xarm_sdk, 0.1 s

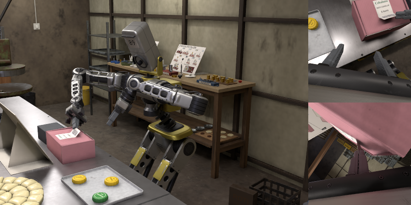R 496 -10 115, 44 82 -36, -69 5 -72, 0. L 418 214 195, 47 -33 -82, -57 -82 0, 75. Base. Camera 1215 1656 703, -57 -78 -25, -81 59 0
right.set_servo_cartesian([495.9, -10.3, 115.1, -116.8, 36.0, -45.1])
right.set_gripper_position(0)
left.set_servo_cartesian([417.8, 213.7, 194.8, 180.0, -35.1, -35.0])
left.set_gripper_position(579)
base.move(0.0, 0.0, 0.0)

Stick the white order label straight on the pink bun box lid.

right.set_servo_cartesian([495.9, -10.3, 114.7, -116.9, 36.1, -45.1])
left.set_servo_cartesian([417.7, 213.5, 195.0, 180.0, -35.1, -35.0])
